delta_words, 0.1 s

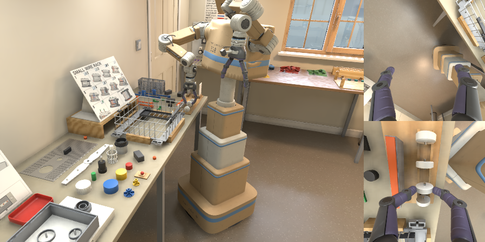R 73 664 1693, 1 100 0, 96 -1 -30, 31, tips 0 -24 146, 0 24 146. L 240 328 1125, 0 100 0, -54 0 84, 126, tips 0 75 146, 0 -74 147. Base. Camera 725, 1 43 90, 100 -3 0

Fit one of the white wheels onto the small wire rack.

R left 6 up 34 near 13 tipaway 0 close 15t500511497i500484495 L right 0 B500500500
